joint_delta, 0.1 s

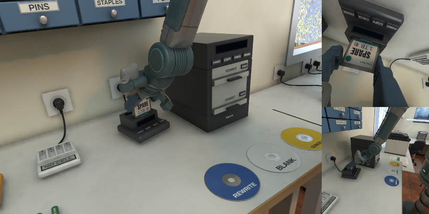R joints -23 58 97 19 -26 -10, 736 258 101, 75 16 -64, -21 98 0, 76. Torso joints 340. Camera 140 475 359, 81 -44 -40, -51 -86 -9

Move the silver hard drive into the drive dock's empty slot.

R499500499503501497514
